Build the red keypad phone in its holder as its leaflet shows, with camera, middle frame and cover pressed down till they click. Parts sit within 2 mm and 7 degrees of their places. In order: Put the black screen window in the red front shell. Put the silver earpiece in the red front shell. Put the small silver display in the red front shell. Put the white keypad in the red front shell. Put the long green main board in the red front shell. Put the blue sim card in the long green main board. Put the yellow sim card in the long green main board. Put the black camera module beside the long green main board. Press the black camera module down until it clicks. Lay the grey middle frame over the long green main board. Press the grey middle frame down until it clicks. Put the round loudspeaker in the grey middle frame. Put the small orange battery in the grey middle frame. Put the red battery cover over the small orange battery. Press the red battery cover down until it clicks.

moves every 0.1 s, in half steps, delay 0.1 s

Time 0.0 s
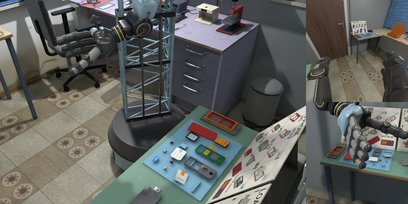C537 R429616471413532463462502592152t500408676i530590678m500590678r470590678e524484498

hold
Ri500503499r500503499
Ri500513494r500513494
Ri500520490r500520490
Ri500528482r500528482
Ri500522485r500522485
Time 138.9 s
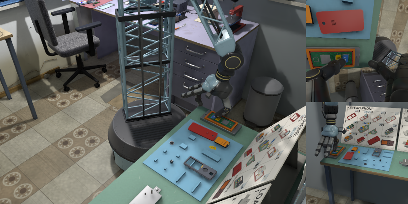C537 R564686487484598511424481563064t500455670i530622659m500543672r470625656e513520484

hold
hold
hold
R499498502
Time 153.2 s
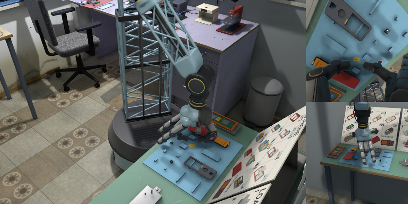C537 R541688441499600500400499509031t500472658i530625657m500526660r470625657e479531484

R501482498501522498500t500493500m500507500
R501490498501530498500
R498496499502534501500
R500498500502536501500t500499500
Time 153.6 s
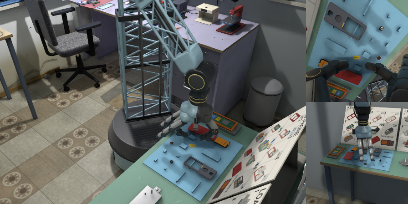C537 R541684440500600500403500524043t500466658i530625657m500532660r470625657e478528485

R500500500500536500500
R498500499500536500500
R498498499500536500500
R501498498500536500500
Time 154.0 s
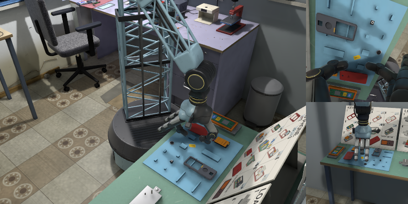C537 R540684441500600500412500548045t500465658i530625657m500533660r470625657e480526485

R503500499500536500500
R500502500499534502500
R500504500499534502500
R500506500500536500500
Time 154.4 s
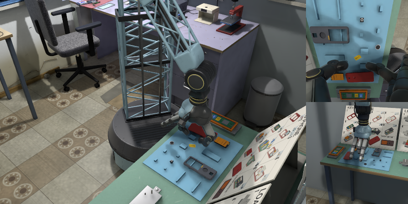C537 R541684440500600500428500570045t500465658i530625657m500533660r470625657e483525484

R500508500500536500500
R500516500500532500500
R500524500497528501500
R500528500497522501500
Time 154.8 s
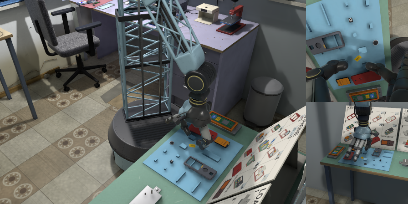C537 R541686440500600500451500587045t500465658i530625657m500533660r470625657e487525484

R500524500497516501500
R500514500
hold
hold
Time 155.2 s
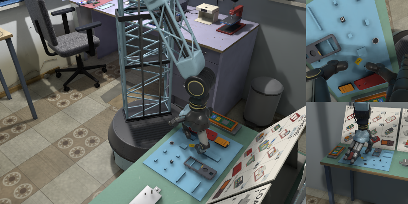C537 R541691440499600498459501591045t500465658i530625657m500533660r470625657e489527483

hold
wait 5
R500508500
R502518501502500501500
R502522501
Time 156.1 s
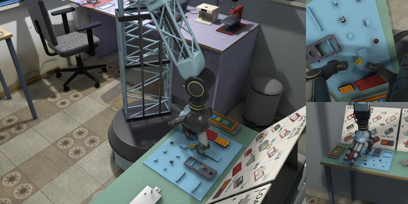C537 R541692440499600498459501591045t500465658i530625657m500533660r470625657e489527483

R502520501
hold
hold
hold
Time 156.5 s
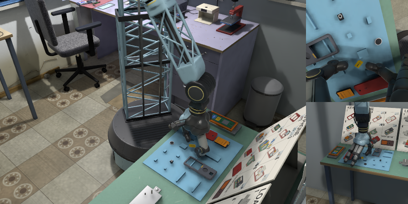C537 R541695440499600499459500591045t500465658i530625657m500533660r470625657e490531483

R500500500
hold
R500502500
R500504500
R500504500
R500504500
R500500500
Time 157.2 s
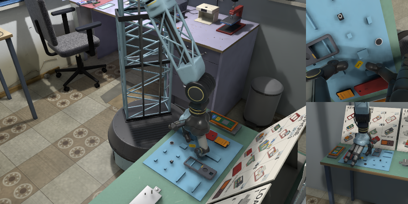C537 R541695440499600499459500591045t500465658i530625657m500533660r470625657e490532483

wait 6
R500502500
hold
hold
R500504500
hold
hold
Rt500504500m500499500
Rt500507500m500495500
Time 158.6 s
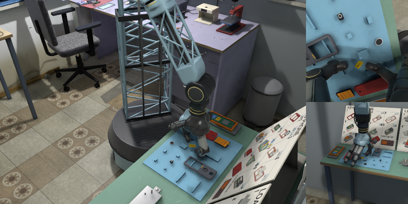C537 R541696440499600499459500591045t500465658i530625657m500533660r470625657e490532483

hold
hold
Rt500503500m500496501
Rt500503500m500496501
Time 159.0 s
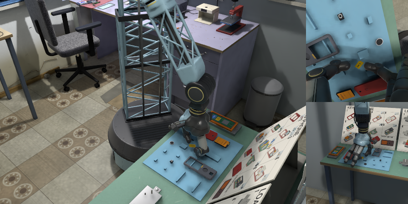C537 R541696440499600499459501591035t500471658i530625657m500529659r470625657e490532483

Rm500496501
Rt500503500m500495500
Rt500503500m500495500
Rt500503500m500495500
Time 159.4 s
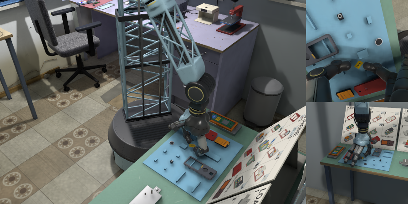C537 R541696440499600499459500591029t500473658i530625657m500525660r470625657e490532483

Rt500503500m500495500
Rt500503500m500495500
Rt500503500m500495500
Rt500504500m500496500
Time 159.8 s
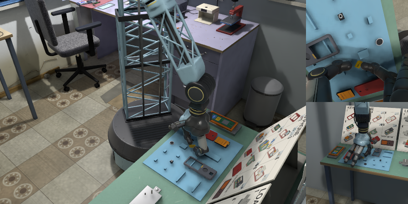C537 R541696439499600499459501591021t500475658i530625657m500519660r470625657e490532483

Rt500504500m500496500
Rt500504500m500496500
Rt500504500m500496500
Rt500504500m500496500
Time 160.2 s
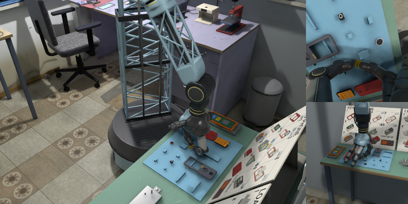C537 R541696439499600499459501591012t500478658i530625657m500514660r470625657e490532483

Rt500505500m500495500
Rt500505500
Rt500505500m500495500
Rt500500499m500499500
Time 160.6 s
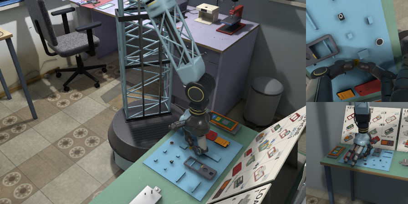C537 R541695439499600499459501591006t500482658i530625657m500511660r470625657e490532483

Rt500500499i500497503m500498499r500497503
Ri500496504r500494505
Ri500496504
Rt500502500m500498499
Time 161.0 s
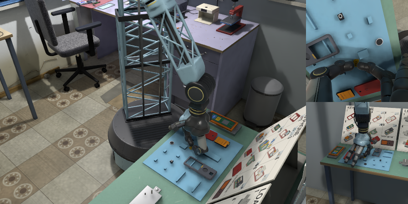C537 R541696440499600499459501591006t500481658i530622660m500510660r470621660e490532483

Rr500495504
hold
R499492502
R501480503
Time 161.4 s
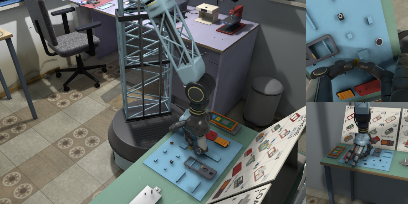C537 R541695440499600499459500591005t500482658i530619662m500510660r470619662e490532483

R502468501t500502499i500500499
R505462504
R513452516r500499501
R524446531501496503500
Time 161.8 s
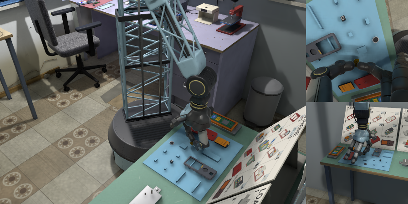C537 R542689441499600499459501591005t500482658i530615665m500510660r470616664e489527483

R540458547498486510500
R553480563496476516500
R562494571495470518500
R565498577495470519500r500501499
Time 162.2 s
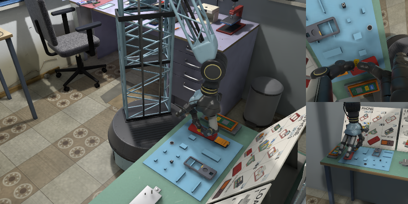C537 R550682451492600496448499586005t500482658i530614666m500510660r470616665e500515484

R564500578495470519500
R564502578495470519500
R559504570495470518500r500499500
R552510561496474516500
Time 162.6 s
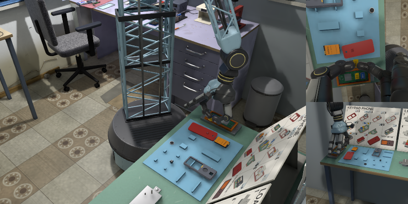C537 R564682467481597489431495572003t500483658i530614666m500509659r470616664e525510488

R538520547498484512500m500498500
R527530534500492506500
R517532522t500501500m500499500
R509530514m500499500
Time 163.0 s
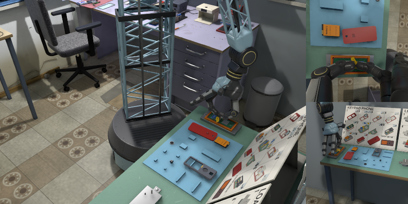C537 R571686476476596485424491565001t500483657i530614666m500507659r470615664e540513491

R504516506t500501500
Rt500501500
Rt500501500m500499500
hold
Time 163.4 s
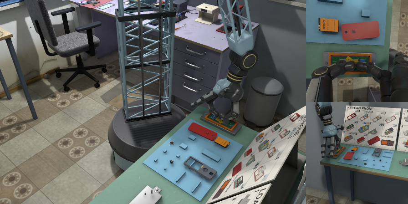C537 R572689477476596485424491565000t500484657i530614666m500507659r470615664e543517491

Rt500501500
Rt500501500
Rm500499500
Ri500505496
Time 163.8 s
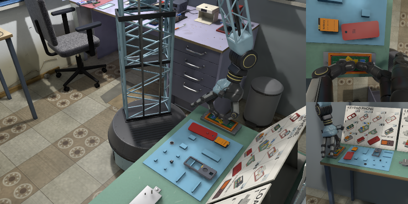C537 R572689477476596485424491565000t500485657i530614666m500507659r470615664e543517491

R501496498501496498500t500499500i500509493m500503500r500503498
R501492496503492497500t500495500i500508494m500509500r500506495
R501492496507486494500t500493500i500509493m500513500r500508494
R502496494510480491500m500512501r500507495
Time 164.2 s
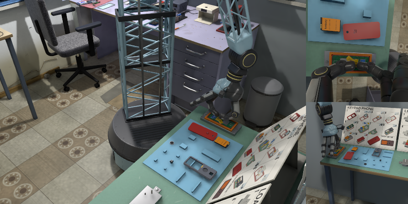C537 R572688477478596486422491561005t500483657i530620661m500511659r470618662e541516491

R505498493511476487500i500504496
R505498491512474485500t500498500r500502498
R504498491513472484500i500503497m500501500
R504498491513472484500i500504496
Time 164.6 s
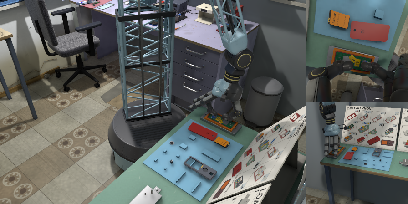C537 R573688476488599491411494546019t500478657i530621660m500521660r470624658e533515489

R503500493512474485500r500504496
R505500493511478489500r500505496
R502500494510484491500i500503497
R501500496507488494500
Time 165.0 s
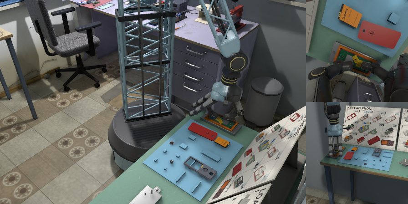C537 R575688474498600498404498528020t500478657i530622660m500521660r470623658e520518486

Rr500501499
R500500500501498498500
Ri500503497
hold
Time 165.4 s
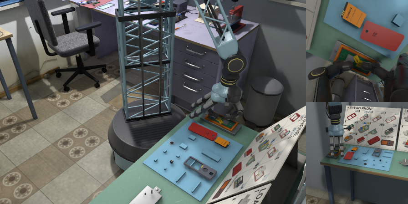C537 R575688474500600500403500524020t500477657i530621661m500521660r470625656e516520485

hold
Ri500503497
hold
Ri500503497
Ri500503497
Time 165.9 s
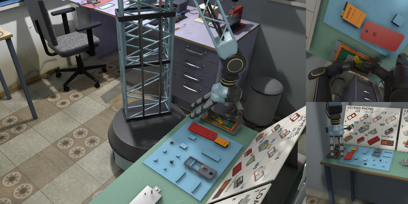C537 R574688474500600500403500525020t500477657i530618663m500521660r470625656e515520484

Ri500503497
Ri500503497
Ri500504496
hold
R500506500i500506495
R500512500497500501500
R501514503
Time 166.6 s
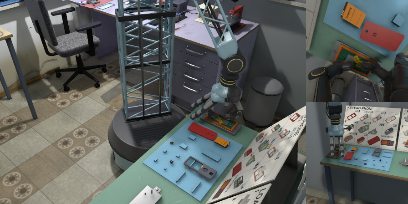C537 R574688474500600500403500525020t500477657i530616665m500521660r470625656e515520484

R501512503i500505496
Ri500505496
Ri500505496
Ri500505496
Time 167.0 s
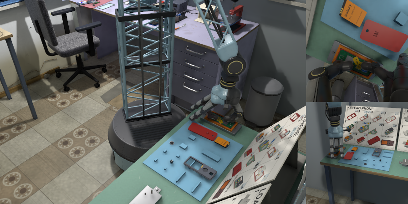C537 R574691474499600499403500525020t500477657i530620661m500521660r470625656e517522484

hold
hold
R500502500
R500504500i500502498
R500504500
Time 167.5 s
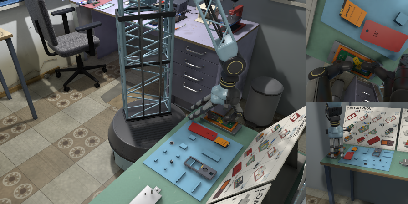C537 R574691474499600499403500525020t500477657i530623659m500521660r470625656e518522484

R500504500
R500504500
R500504500
R500500500t500500501i500503497
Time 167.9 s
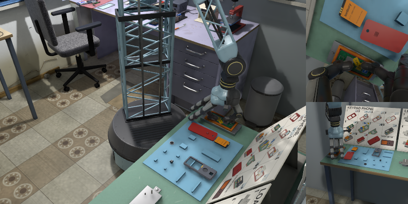C537 R574692474500600499403500525020t500478658i530622659m500521660r470625656e518522484

hold
hold
Rt500499501
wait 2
Rt500503500i500502498m500497500
Rt500501499m500498499r500498502
Ri500499500r500496503
Rt500501499i500499500m500499499r500496504
Rt500501500i500499500m500499500r500496503
Rr500495504
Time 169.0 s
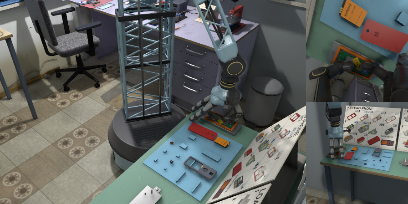C537 R574692474500600499403500525016t500479657i530618663m500519659r470622659e518522484

Ri500503497
Rm500499500r500496503
hold
Rt500501500
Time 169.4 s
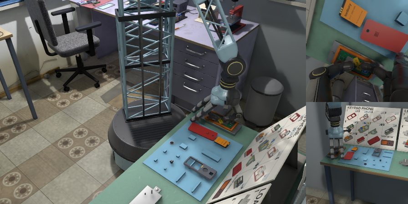C537 R575692474500600499403500525015t500480657i530614666m500518659r470617663e518522484

hold
hold
hold
Rm500499500
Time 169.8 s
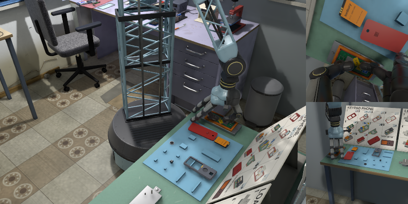C537 R575692474500600499403500525014t500480657i530614666m500517659r470616664e518522484

hold
hold
Rt500501500i500505496m500499500r500498501
Ri500504497m500499500r500497502
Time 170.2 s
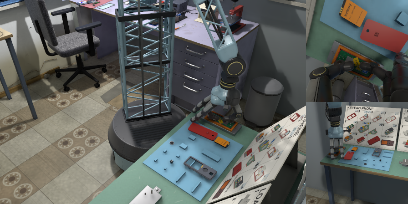C537 R575692474500600499403500525013t500480657i530614666m500516659r470616664e518522484

Rt500502500r500497502
Ri500503498m500499500r500497502
Rm500499500
Rt500501500m500499500
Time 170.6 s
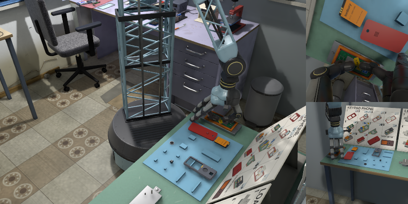C537 R574692474500600499403500525010t500482657i530617664m500515659r470612666e518522484

Rt500501500m500499500r500499501
Rm500499500
Rt500501500
Rr500501500
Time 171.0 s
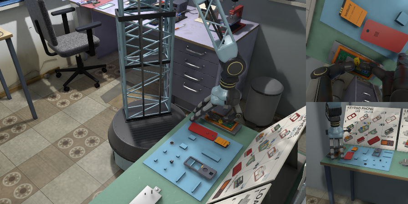C537 R575692474500600499403500525008t500483657i530617664m500514659r470611667e518522484

Rt500501500r500502499
Ri500501499
Rr500501499
Rr500501499
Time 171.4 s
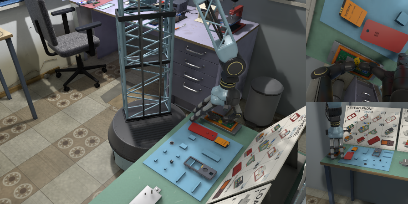C537 R575692474500600499403500525008t500483657i530617663m500514659r470613667e518522484

Ri500499500r500502499
Ri500498501m500499500
Ri500497502r500501499
Rr500504497
Rt500501500i500499501
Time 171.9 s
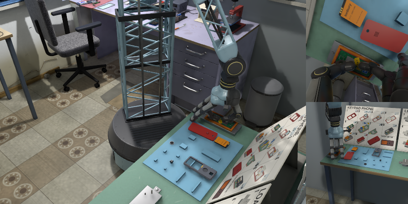C537 R575692474500600499403500525007t500483657i530616664m500514659r470615665e518522484

hold
hold
hold
hold
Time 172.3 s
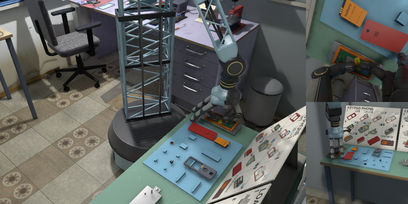C537 R575692474500600499403500525006t500484657i530615665m500513659r470619662e518522484

hold
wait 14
R500498500
R500496500i500503498r500502498
R500494500t500499500i500507495m500501501r500504496
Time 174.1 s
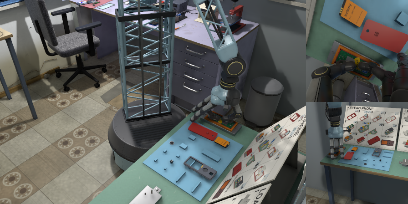C537 R575691474499600499403500525006t500484657i530615665m500513659r470619662e518522484

R500496500500502500500t500498500i500509493m500503501r500505496
R498498499499510497500t500494500m500507501
R496500499498518495500t500494501
Rr500505496
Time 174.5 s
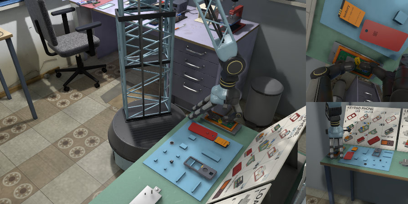C537 R574691474501600498404501529013t500481657i530623658m500517660r470621660e518521485

R497500501501506498500
R500500500
R500500500500500500500t500499500r500501499
hold
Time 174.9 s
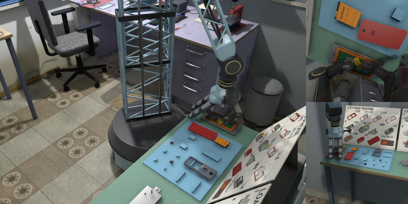C537 R574691474502600498406502534019t500478658i530623658m500520660r470625657e517521485

hold
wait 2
R500502500499500502500
R502504501499500504500
hold
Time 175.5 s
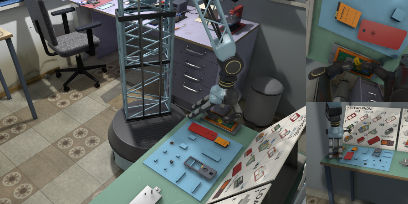C537 R574691474501600498406502533019t500477658i530623658m500520660r470625657e518521485

R502502501
R500504500
hold
R500500500
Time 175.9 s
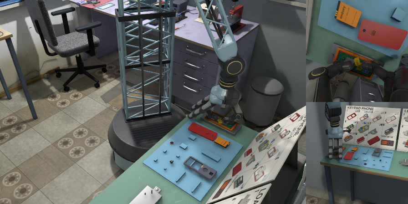C537 R574692474500600497406501533019t500478658i530623658m500520660r470625657e519521485

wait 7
R500502500
Rm500501500
Rm500501501
hold
Rt500501501m500499501
Rt500505500m500495500
hold
Rm500495500
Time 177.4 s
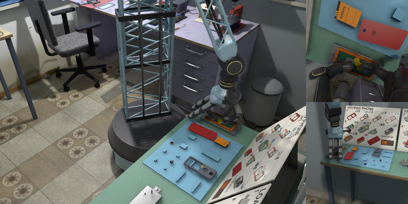C537 R574692474500600497406501533015t500479658i530623658m500518660r470625657e519521485

Rt500503500m500495500
Rt500503500m500496500
Rt500503500m500495500
Rt500499500m500499500
